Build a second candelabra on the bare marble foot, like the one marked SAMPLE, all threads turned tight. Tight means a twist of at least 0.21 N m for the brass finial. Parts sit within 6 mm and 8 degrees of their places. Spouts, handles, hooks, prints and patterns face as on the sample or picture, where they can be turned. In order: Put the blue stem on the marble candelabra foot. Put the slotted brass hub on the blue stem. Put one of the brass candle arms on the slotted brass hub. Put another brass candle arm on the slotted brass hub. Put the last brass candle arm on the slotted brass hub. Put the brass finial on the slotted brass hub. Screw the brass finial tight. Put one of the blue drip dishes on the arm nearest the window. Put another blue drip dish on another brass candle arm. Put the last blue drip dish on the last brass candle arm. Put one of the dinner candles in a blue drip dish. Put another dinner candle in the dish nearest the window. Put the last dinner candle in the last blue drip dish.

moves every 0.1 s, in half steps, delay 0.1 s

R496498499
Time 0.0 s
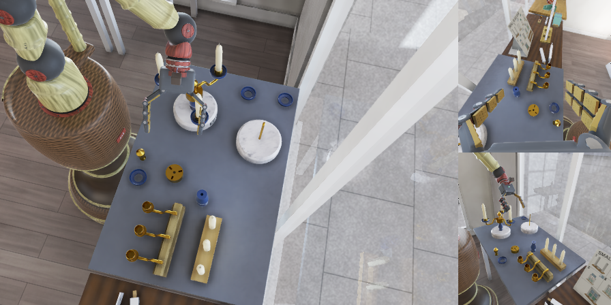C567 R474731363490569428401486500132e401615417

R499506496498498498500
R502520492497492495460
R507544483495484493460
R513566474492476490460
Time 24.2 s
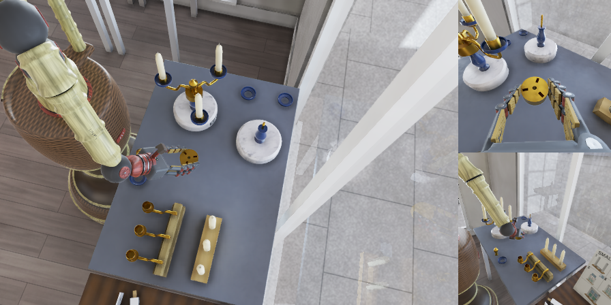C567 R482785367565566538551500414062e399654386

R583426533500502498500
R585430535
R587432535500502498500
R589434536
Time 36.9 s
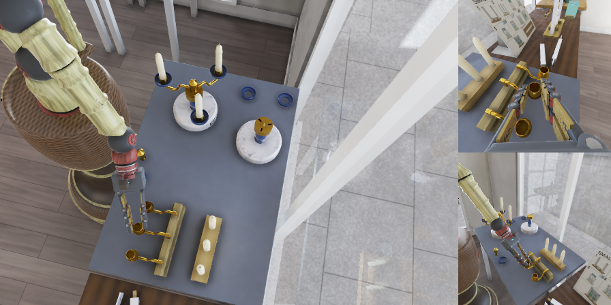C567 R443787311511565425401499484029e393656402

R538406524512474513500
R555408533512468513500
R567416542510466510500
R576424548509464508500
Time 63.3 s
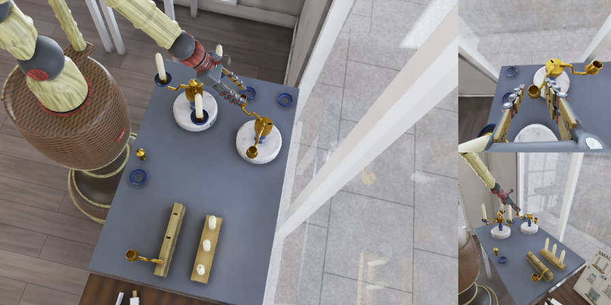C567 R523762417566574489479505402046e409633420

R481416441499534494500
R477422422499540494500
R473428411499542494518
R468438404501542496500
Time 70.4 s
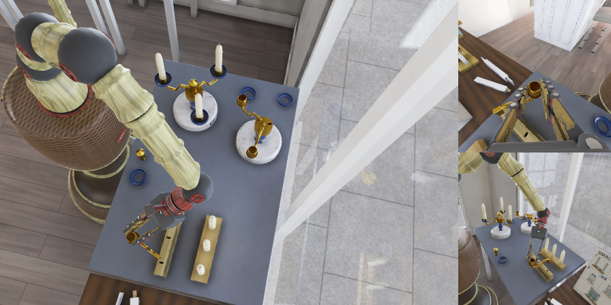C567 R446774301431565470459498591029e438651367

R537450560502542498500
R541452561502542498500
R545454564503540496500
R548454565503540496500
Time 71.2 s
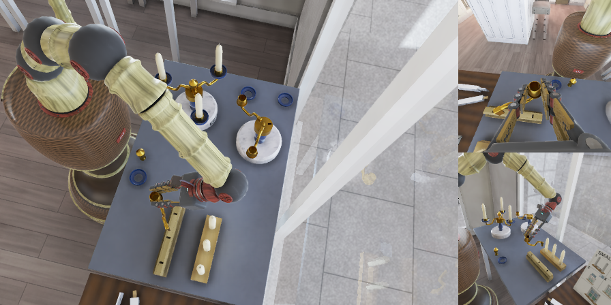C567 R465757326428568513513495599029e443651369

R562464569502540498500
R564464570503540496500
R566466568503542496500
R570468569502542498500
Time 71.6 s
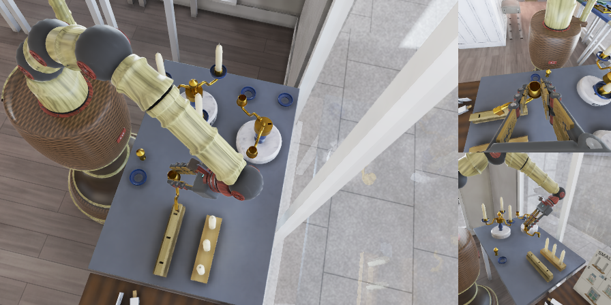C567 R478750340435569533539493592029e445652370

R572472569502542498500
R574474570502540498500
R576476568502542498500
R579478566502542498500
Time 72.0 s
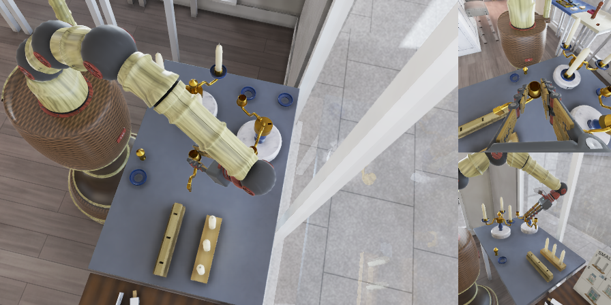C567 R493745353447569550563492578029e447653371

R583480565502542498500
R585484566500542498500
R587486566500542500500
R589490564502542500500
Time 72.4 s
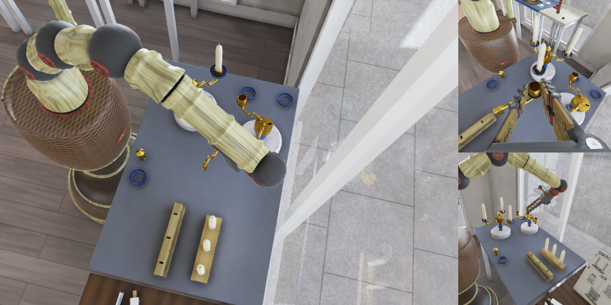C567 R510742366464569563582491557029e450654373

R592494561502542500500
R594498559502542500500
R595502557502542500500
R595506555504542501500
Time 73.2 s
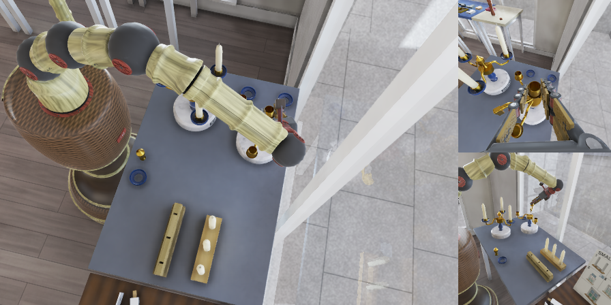C567 R549744389501566575600493505029e458660378

R591540534507542504500
R584548527507540504500
R568550517508534502500
R551548512506530501500
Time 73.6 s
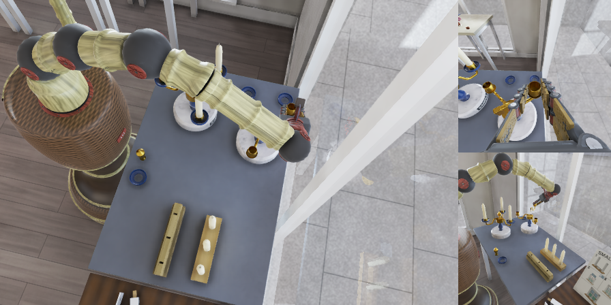C567 R567753395518563576598497479029e463666381

R530540504504522501500
R514528501504516501500
R502514498502508500500
hold
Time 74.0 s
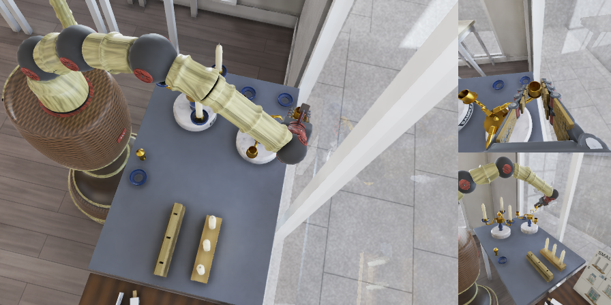C567 R573761397528560574594498466029e466671381

hold
hold
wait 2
R496496497
R494494497
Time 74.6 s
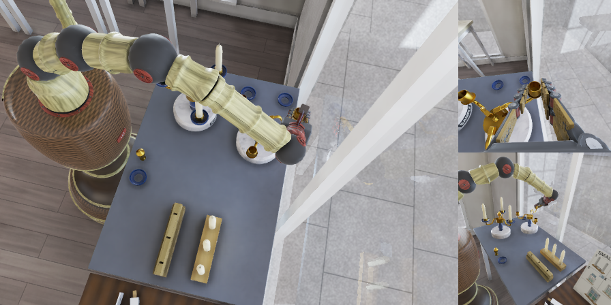C567 R573761397528561574594498465029e466671381

hold
hold
hold
hold
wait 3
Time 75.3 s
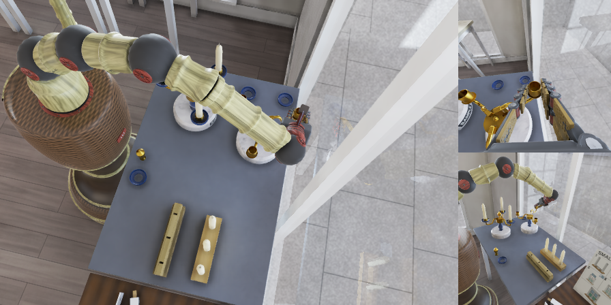C567 R573761396528561574594498465029e465671381

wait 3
R498498498502502500500
R499498496
R499500496504502501500
R499498496504502499500
R499502496504504499500
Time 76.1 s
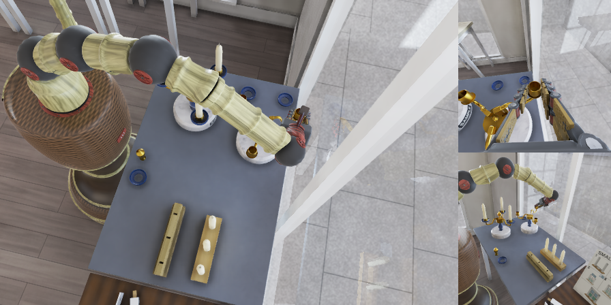C567 R574761396529560575593499464029e466671380

R499502494
R499504496
R498506498
R496506499
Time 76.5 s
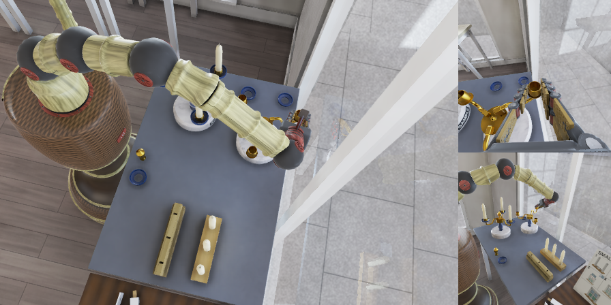C567 R574763395531558575593500463029e466673379

R496506501
R494506501
R496506501
R496506499
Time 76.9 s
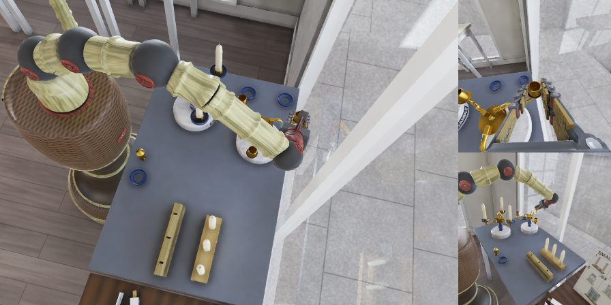C567 R574765395530558575593500463029e466674379

R496508499
R496508499
R496506499
R496506499
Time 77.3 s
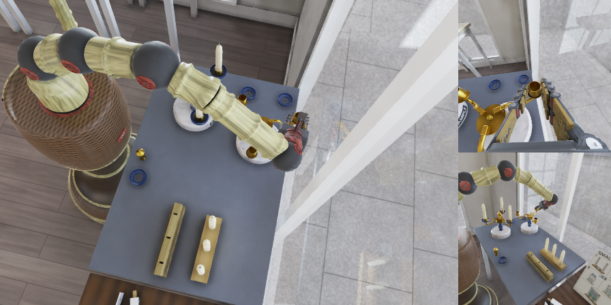C567 R574767395531558575593500463029e467675379

R496506499
R498508500
R498504500
hold
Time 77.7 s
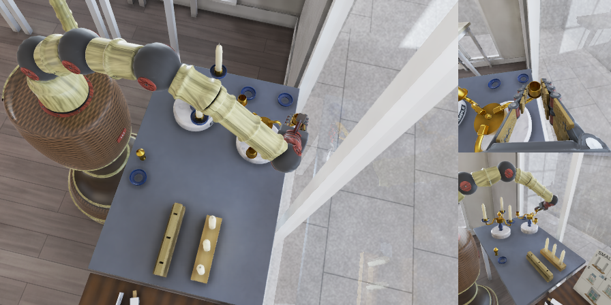C567 R574769395531558575593500463029e467676379

R496496499
hold
hold
R497496495500504500500
R496496491500508500500
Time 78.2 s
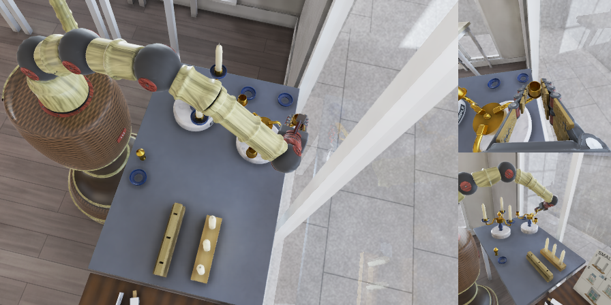C567 R574770395530559575593500463029e468677379

R494496489500512498500
R494496489500510498500
R495496493500506500500
hold
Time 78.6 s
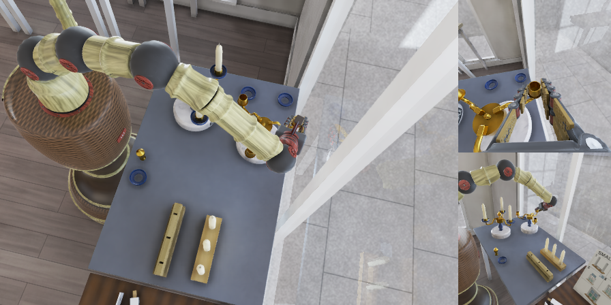C567 R574770394536558573590499456029e466674379

hold
hold
hold
R496496499500500500517
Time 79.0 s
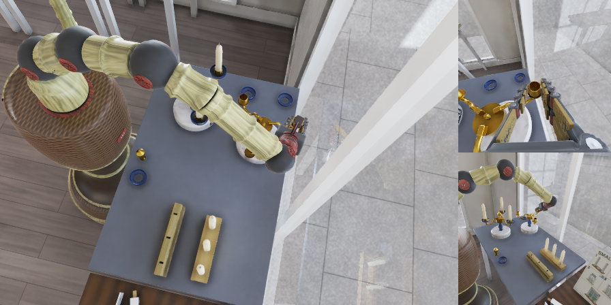C567 R574770393536559573590500456029e466673379

hold
hold
hold
hold
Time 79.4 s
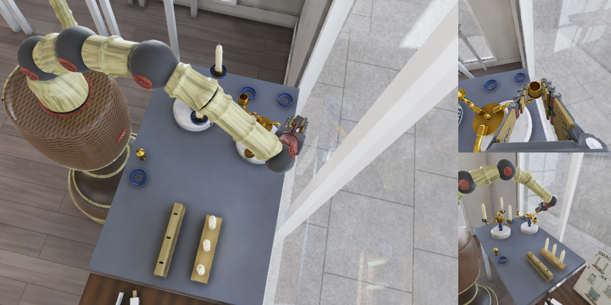C567 R574770393536559573590500456033e466673379

hold
hold
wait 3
R493480493
R489462484
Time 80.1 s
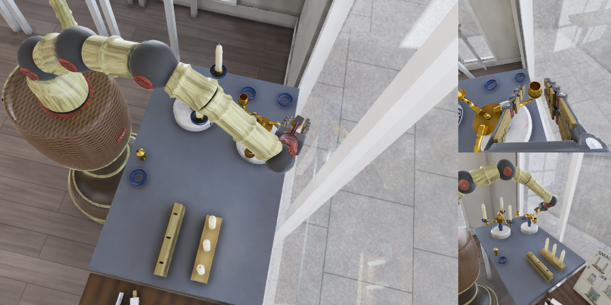C567 R574770393536559573590500456046e466673379

R476444475494496499500
R459440470486492499500
R433446468478486498500
R406462469472482499500
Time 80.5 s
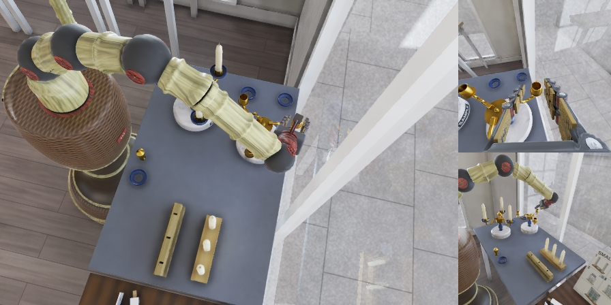C567 R570762389535561571591498458046e461666378

R387480474470478498500
R382490479472478499518
R379500482473476501500
R381506485473474501500
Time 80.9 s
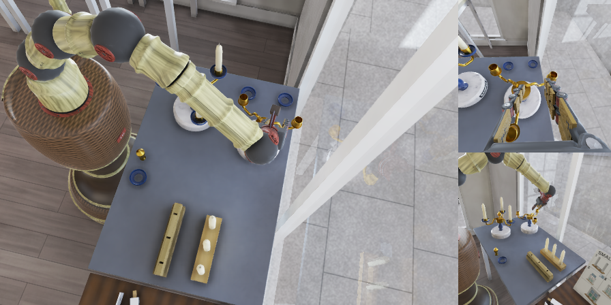C567 R550757384528573562595488471046e449650381

R380510487473474501500
R380512489473474501500
R380514491473472501500
R379516493475472501500
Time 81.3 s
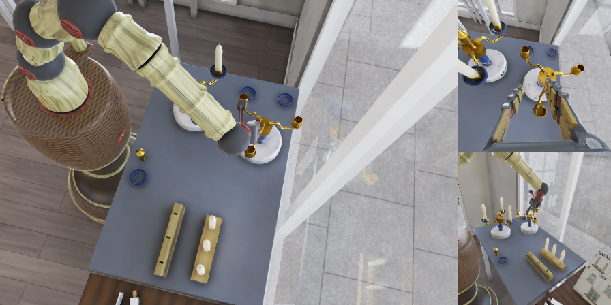C567 R526759381519584551598484490053e437639385

R381520493475472501500
R381522493475472501500
R383522495477470502500
R382524497477470502500
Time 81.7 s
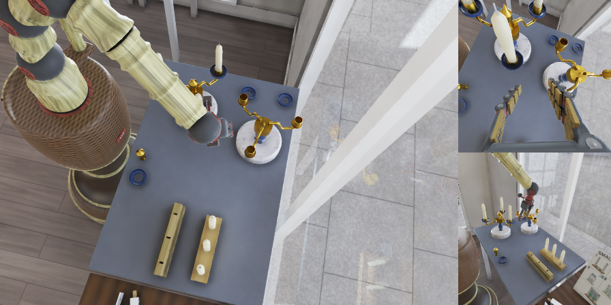C567 R503763379512591539598483511064e425630391

R383526495477470502500
R382530497477470502500
R384532498479470502500
R384534500479470502500
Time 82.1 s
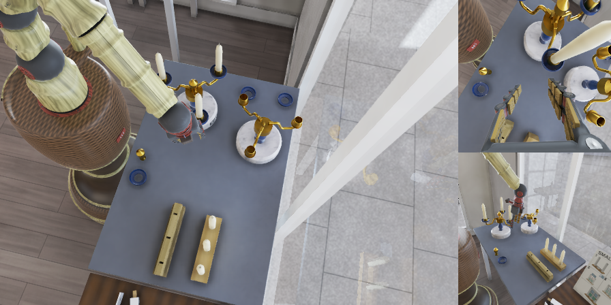C567 R480768379505596527593486533064e413625396

R386538500479470502500
R388542500479468502500
R392548501482468500500
R400552501482468500500
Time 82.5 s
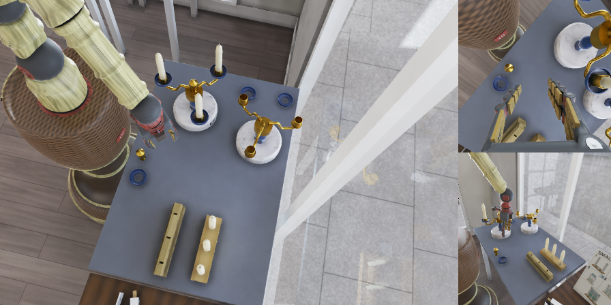C567 R457776379501599514584492553064e404622401

R414554501484472501500
R434552503486476499500
R459542502490482500500
R477528502494488501500
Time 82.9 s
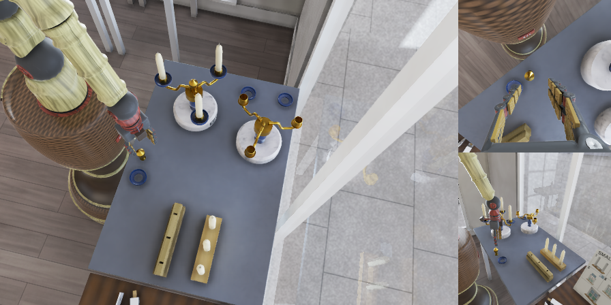C567 R440787379500600503572498569064e401624401

R490514500
hold
hold
hold
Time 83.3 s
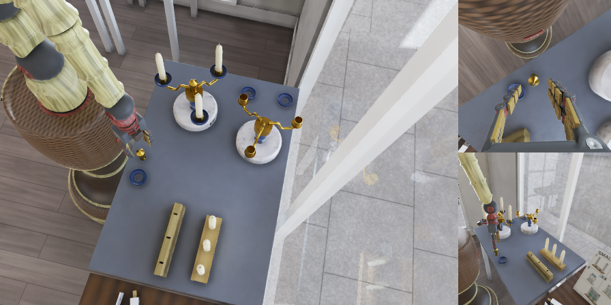C567 R437791379500600500569500573064e403625400

R498498500
hold
hold
hold
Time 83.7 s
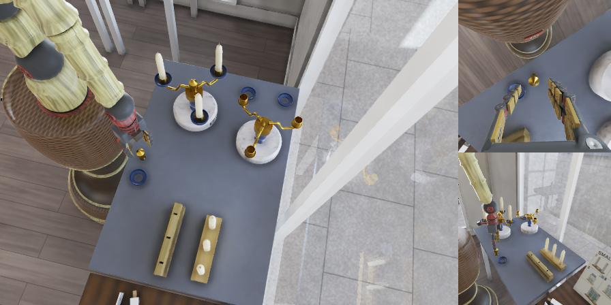C567 R437791379500600500569500573064e403625400

R496514501
R494534501
R494554501
R496558497498500498474
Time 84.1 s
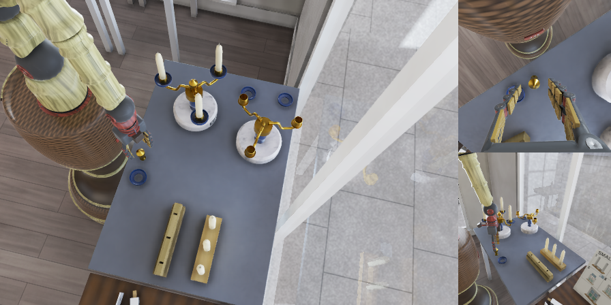C567 R437796379500600500569500573064e406627398

R496550501
R496534501
R496516501500500500500
hold
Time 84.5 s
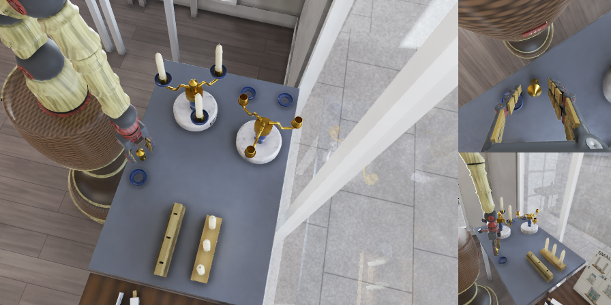C567 R436806379500600500569500573063e415634392

hold
R498496500500500500468
hold
hold
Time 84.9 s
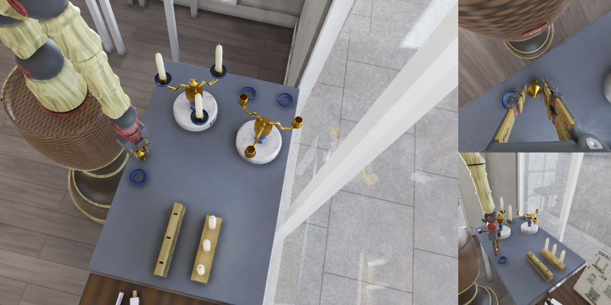C567 R436806379500600500569500573031e416635392

hold
hold
hold
R500498500500500500490
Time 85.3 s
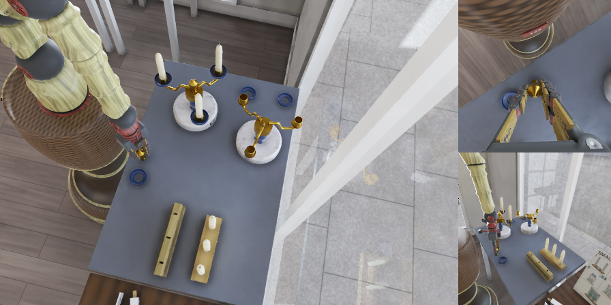C567 R436806379500600500569500573028e416635392

Re526494481
hold
hold
hold
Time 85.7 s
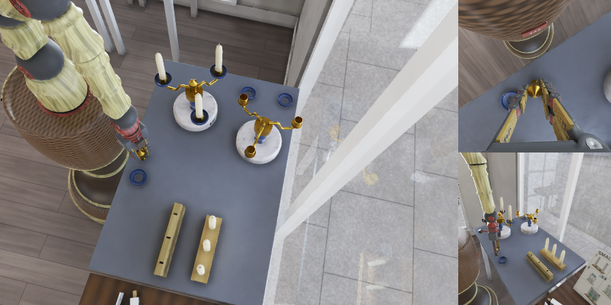C567 R436806379500600500569500573028e418634391

hold
hold
hold
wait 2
R500498500
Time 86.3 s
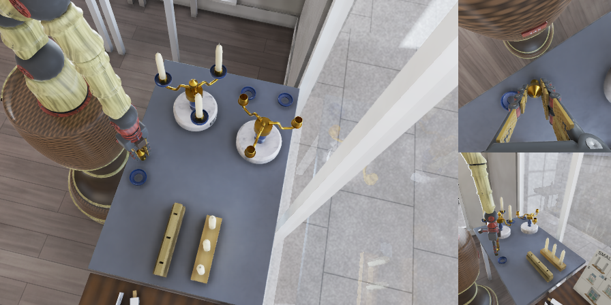C567 R436806379500600500569500573028e417634391

hold
hold
hold
R500482500500496498500
R502464498500492498500
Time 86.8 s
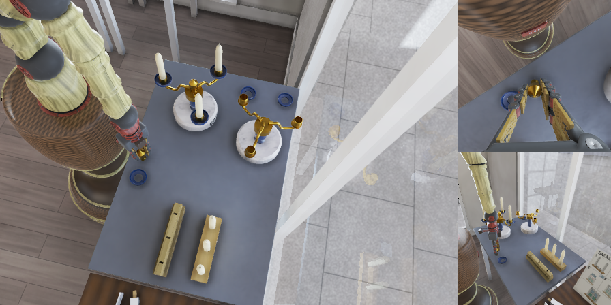C567 R436806379500600500569500573028e418634391

R519438496500484500500
R538422495502476500500
R560414494502468500500
R575416492502466500500
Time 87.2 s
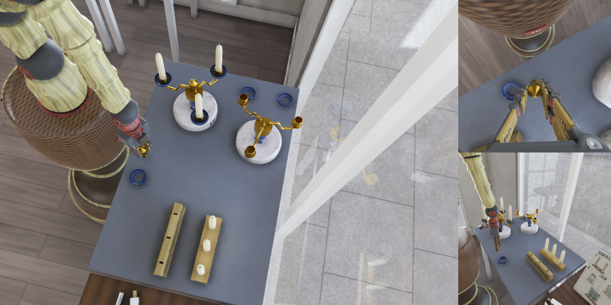C567 R440796378500600500561500579028e410628396

R585422494502468500500
R589426495502468500500
R590432499502468500500
R593434502502468500500
